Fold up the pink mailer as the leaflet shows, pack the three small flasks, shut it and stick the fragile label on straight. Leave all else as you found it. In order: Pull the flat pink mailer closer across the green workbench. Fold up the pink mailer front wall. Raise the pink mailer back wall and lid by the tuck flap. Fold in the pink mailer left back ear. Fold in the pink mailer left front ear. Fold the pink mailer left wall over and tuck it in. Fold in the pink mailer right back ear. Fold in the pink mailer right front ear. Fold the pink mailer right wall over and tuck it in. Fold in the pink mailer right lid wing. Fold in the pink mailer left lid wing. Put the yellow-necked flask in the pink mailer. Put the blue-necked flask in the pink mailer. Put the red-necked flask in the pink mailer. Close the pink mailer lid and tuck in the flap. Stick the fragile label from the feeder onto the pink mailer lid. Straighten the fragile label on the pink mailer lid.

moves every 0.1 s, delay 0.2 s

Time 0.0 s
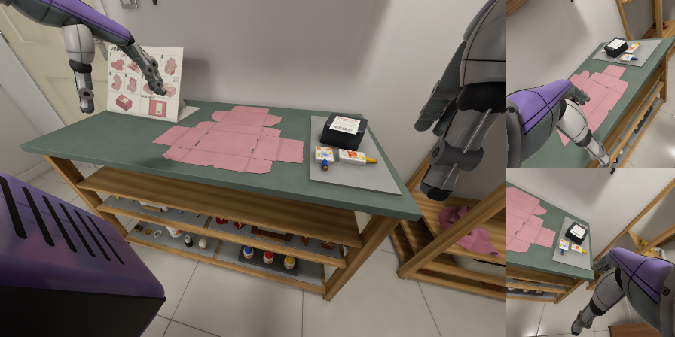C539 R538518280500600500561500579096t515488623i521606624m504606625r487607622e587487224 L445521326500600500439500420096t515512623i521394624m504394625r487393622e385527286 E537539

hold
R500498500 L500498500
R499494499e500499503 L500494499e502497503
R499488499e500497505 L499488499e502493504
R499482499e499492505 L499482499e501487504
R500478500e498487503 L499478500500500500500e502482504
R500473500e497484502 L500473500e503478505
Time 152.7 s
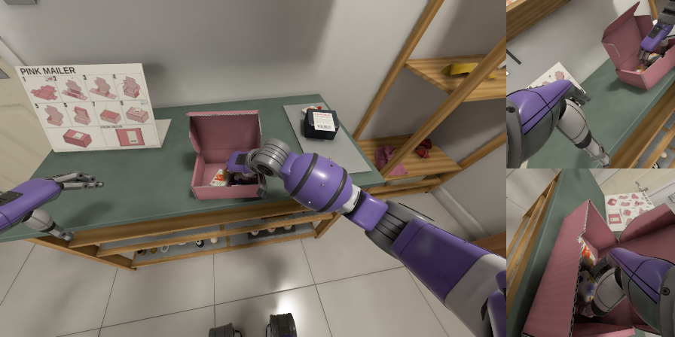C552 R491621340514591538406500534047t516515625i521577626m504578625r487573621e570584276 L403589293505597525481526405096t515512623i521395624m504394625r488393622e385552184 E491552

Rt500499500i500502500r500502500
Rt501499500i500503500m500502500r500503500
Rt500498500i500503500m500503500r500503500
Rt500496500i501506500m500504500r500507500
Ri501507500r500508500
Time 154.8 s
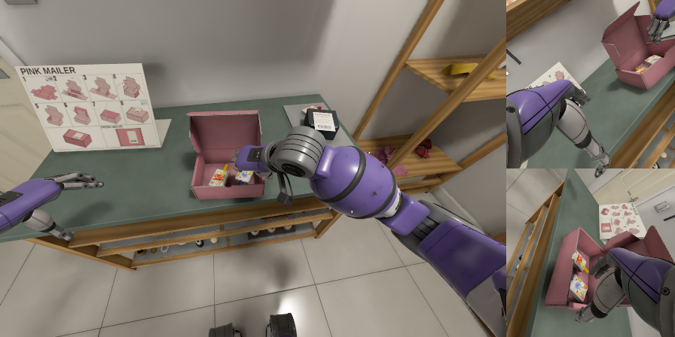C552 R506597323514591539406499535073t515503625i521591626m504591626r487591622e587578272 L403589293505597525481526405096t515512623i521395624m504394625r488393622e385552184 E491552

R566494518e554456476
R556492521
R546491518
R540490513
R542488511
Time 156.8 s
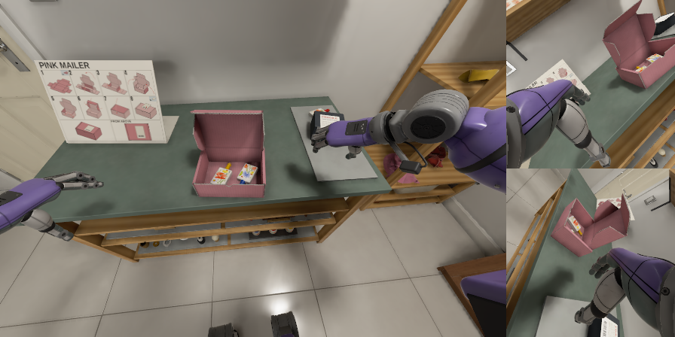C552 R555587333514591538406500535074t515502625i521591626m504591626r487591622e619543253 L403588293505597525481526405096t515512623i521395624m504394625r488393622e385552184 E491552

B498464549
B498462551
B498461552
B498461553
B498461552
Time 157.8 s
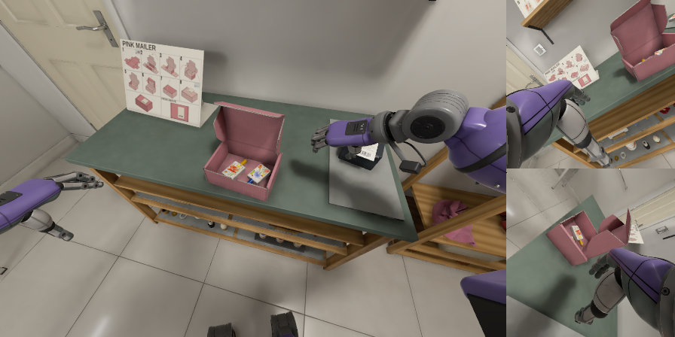C552 R555587333514591538406500535074t515502625i521591626m504591626r487591622e619543253 L403588293505597526481526405096t515512623i521395624m504394625r488393622e385552184 E491552

B499478530
B499484522
B499489515
B499494508
hold
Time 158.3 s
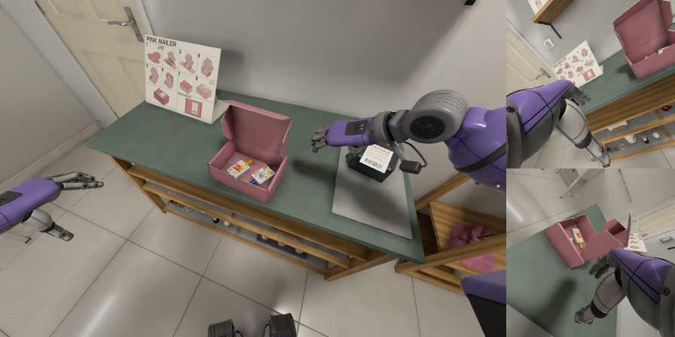C552 R555587333514591538406500535074t515502625i521591626m504591626r487591622e619543253 L403588293505597525481526405096t515512623i521395624m504394625r488393622e384552184 E491552

hold
hold
hold
hold
R516501512500509500500
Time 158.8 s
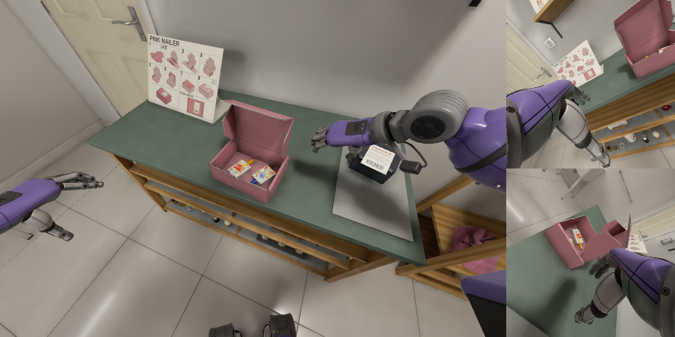C552 R555587333514591538406500535074t515502625i521591626m504591626r487591622e619542253 L403588293505597525481526405096t515512623i521395624m504394625r488393622e385552184 E491552

R533502524500518500500
R547504534500526500500
R551504537500528500500
R554504538501529500500
R555503539501530499500
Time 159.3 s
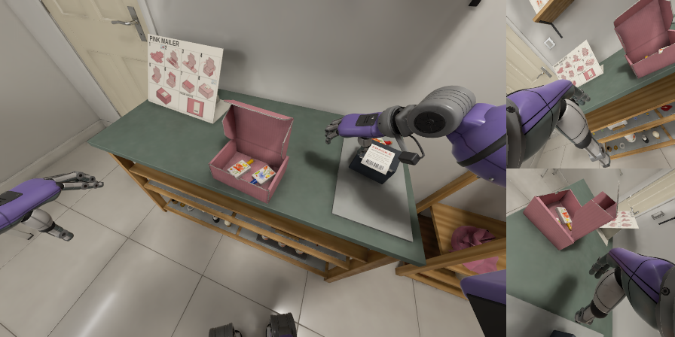C552 R572589345525592531422500562074t515502625i521591626m504591626r487592622e618544254 L403588293505597525481526405096t515512623i521395624m504394625r488393622e385552184 E491552

R555504539500530499500
R554504540500530499500
R555504540501530499500
R554504540501530499500
R554506539501529499500
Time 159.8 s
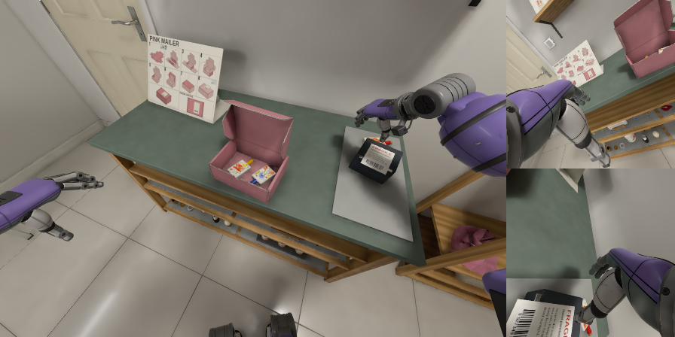C552 R601591364537592514464500593074t515502625i521591626m504591626r487592622e611553264 L403588293505597525481526405096t515512623i521395624m504394625r488393622e385552184 E491552

R549511536501527499500
R534522525501519499500
R516529512501509499500
R505521503501503498500
R501509501
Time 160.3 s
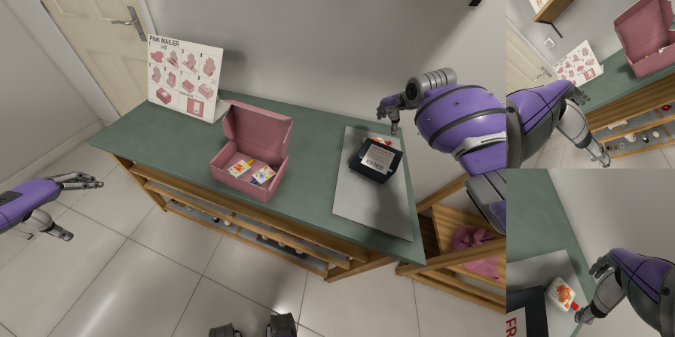C552 R621599377539592499501500600074t515502625i521591626m504591626r487592622e598557280 L403588292505597525481526405096t515512623i521395624m504394625r488393622e385552184 E491552

hold
R500500500500500500500
R500500500
R500502500t500501500i500499500m500497500r500498500
R502516500500501500500t500504500i500497500m500496500r500496500
R503530500500502500500m500495500r500496500
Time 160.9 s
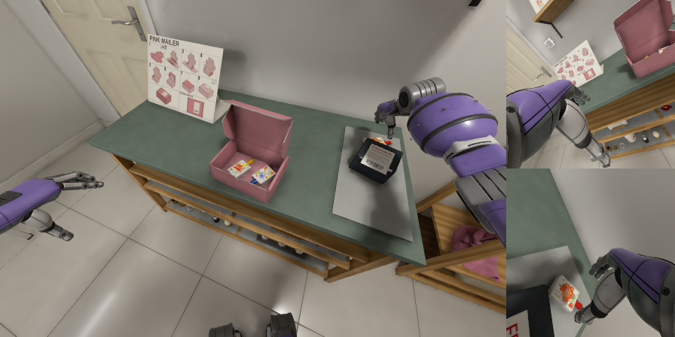C552 R622602378541591499502500600074t515502625i521591626m504591626r487591622e597557280 L403588293505597525481526405096t515512623i521395624m504394625r488393622e385552184 E491552

R503535501t500504500i500497500r500496500
R502530501t500503500i500497500
R501526500i500500499
R500522500t500507500i500498500m500497500
R500515500t499500500i501500500m500499500
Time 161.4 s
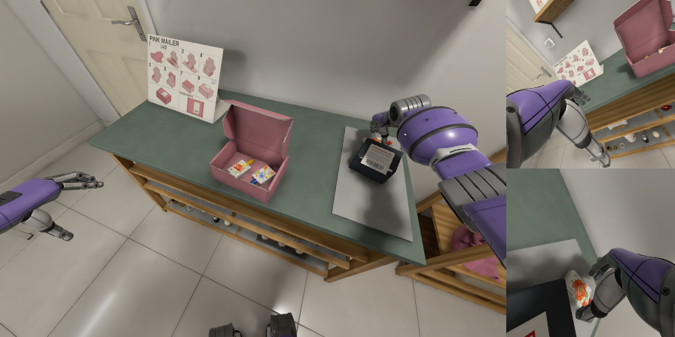C552 R623616378540591499504500600064t515507625i521586626m504586626r487586622e592561282 L403588293505597525481526405096t515512623i521395624m504394625r488393622e385552184 E491552

Rt500505499i500496500m500498499
Rt500498500i500499500m500501500
Rt500501500i500497500m500497500r500497500
Rt500504500i500495500m500495500r500495500
Rt500504500
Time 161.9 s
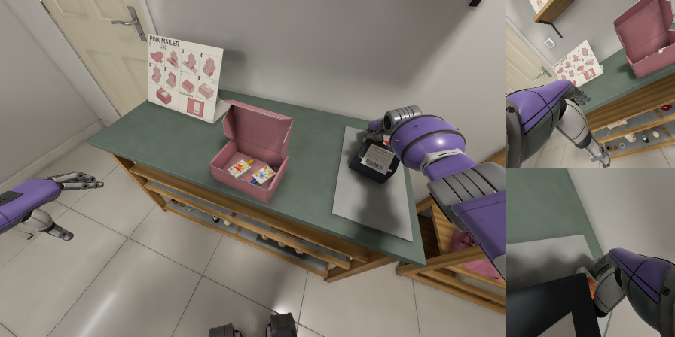C552 R623620378541591499504499600059t515510625i521585625m504584625r487585622e591562283 L403588293505597525481526405096t515512623i521395624m504394625r488393622e385552184 E491552

Rt500504500i500495500m500495500r500495500
Rt500504500i500495500m500501500r500495500
Rt500499500i500495500r500495500
Ri500495500r500494500
R500501500i500495500r500494500
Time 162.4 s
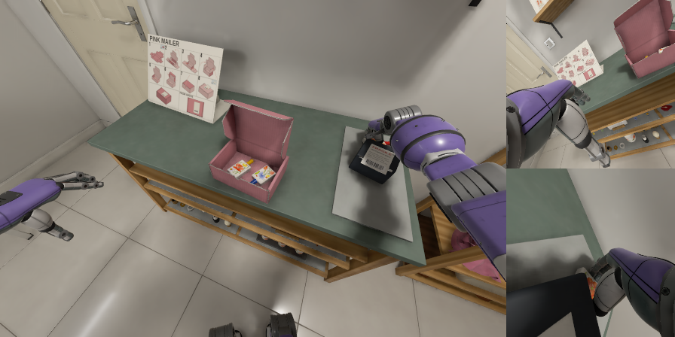C552 R623620378541591499504499600051t515515625i521580625m504581625r487577622e591562283 L403588293505597525481526405096t515512623i521395624m504394625r488393622e385552184 E491552

Rt500503500i500499500m500499500r500499500
Rt500509499i500497499m500497499
Rt501515498i500494499m500496499
Rt501514498i500492499r501499499
Rt501514498i500490499m500495500r501497499
Rt500514498
